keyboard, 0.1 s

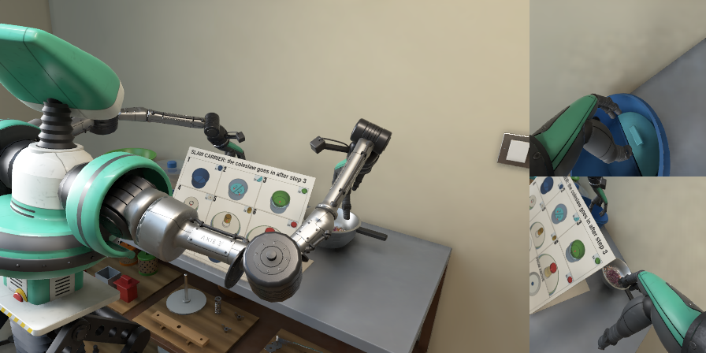R 201 391 882, 0 100 0, -4 0 100, 96, tips 15 -12 123, 21 106 124, 4 106 125, -12 107 122, -28 104 102. L -86 501 1352, 0 100 0, -54 0 -84, 60, tips 15 -9 125, 24 -84 125, 6 -84 125, -10 -40 64, -21 -39 59. Base. Camera 617, 2 35 94, 100 -5 0

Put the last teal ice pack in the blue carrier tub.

L> r6 x1 ring 0 0 1
